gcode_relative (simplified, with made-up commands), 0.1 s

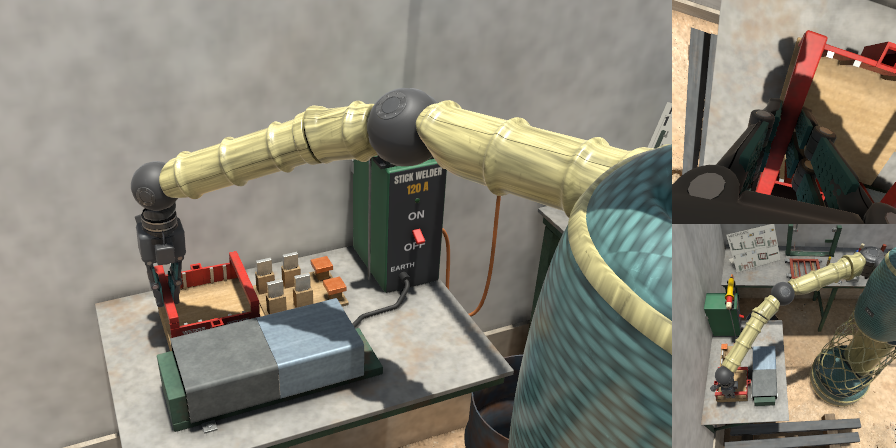R 1002 -56 119, 3 5 -100, -45 -89 -6, 17. Base. Camera -63 582 1049, 58 -60 -55, -73 -69 -1

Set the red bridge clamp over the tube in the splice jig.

G91 G1 X-0.4 Y-1.8 Z10.5 A3.7 B-2.0 C-0.5 S0.9
